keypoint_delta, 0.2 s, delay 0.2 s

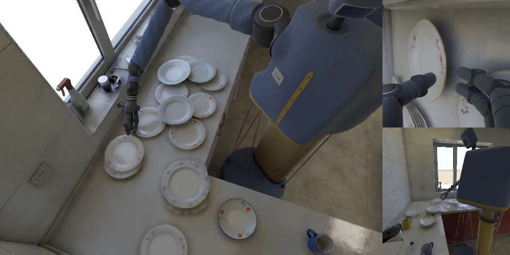R -384 1182 692, -11 68 -72, 11 73 67, 33, tips 0 -29 176, 15 27 178, -15 27 178. Base. Camera 1253, -2 86 51, 100 2 0

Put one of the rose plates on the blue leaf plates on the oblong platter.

R497507478500504503499495495t500503500i500496500m500497500 B500500501
